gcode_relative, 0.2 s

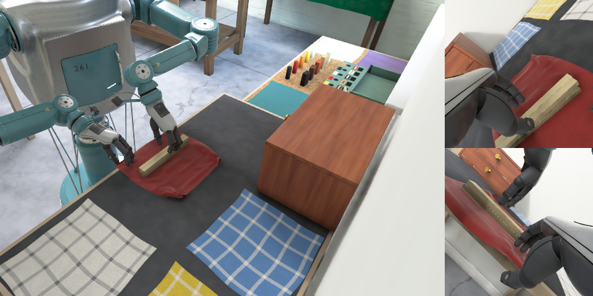R 443 -108 6, 43 11 -90, 87 24 44, 50, tips 15 14 124, 22 79 125, 4 79 125. L 521 0 52, 0 0 -100, -100 -9 0, 31, tips 15 -24 125, 21 -70 125, 4 -70 125. Base. Camera 1104 -426 687, -48 57 -67, 73 68 6

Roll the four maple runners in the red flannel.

T1 G91 G1 X0.0 Y0.0 Z0.0 A0.0 B0.0 C0.0 S50.0
T2 G91 G1 X-0.1 Y-0.2 Z3.7 A0.0 B0.0 C-0.3 S31.3
